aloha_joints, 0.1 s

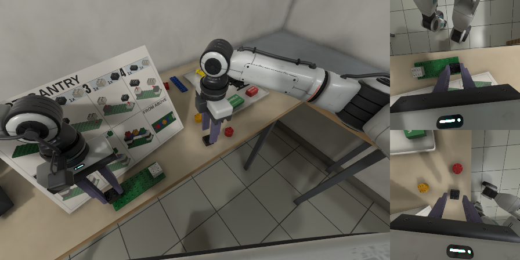R joints 75 24 -78 92 77 -97 139, 474 -89 853, 0 0 -100, -96 -28 0, 48. L joints 105 56 -119 129 -84 70 -80, 308 202 843, -15 -9 -99, -53 85 0, 30. Torso joints 329. Base. Head -6 52. Camera 145 -8 1292, 62 -6 -78, -10 -100 0
[1.829, 0.973, -2.077, 2.243, -1.461, 1.221, -1.392, 0.24, 1.314, 0.423, -1.359, 1.601, 1.340, -1.686, 2.425, 0.38, 0.329, 0.000, 0.000, 0.000, -0.100, 0.901]

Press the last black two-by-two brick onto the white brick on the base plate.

[1.819, 0.972, -2.082, 2.244, -1.475, 1.214, -1.389, 0.13, 1.315, 0.424, -1.358, 1.602, 1.341, -1.686, 2.425, 0.38, 0.329, 0.000, 0.000, 0.000, -0.101, 0.900]
